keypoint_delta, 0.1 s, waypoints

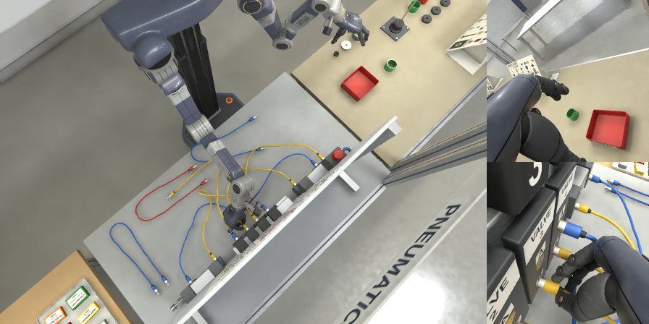R -8 1255 34, 32 92 -24, -74 9 -67, 3, tips 14 34 124, 29 54 126, 6 50 124, -10 42 56, -22 42 51. L 427 1021 753, 21 98 -3, -96 21 17, 96, tips 15 12 123, 24 -106 124, 6 -106 125, -10 -40 66, -21 -39 60. Base. Camera 2173, 0 97 24, 100 0 0

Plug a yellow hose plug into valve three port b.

R500500502497501500504501505t505533486i490482492m498487492r500500500l500500500 L499500502501500499501499500 B500500500
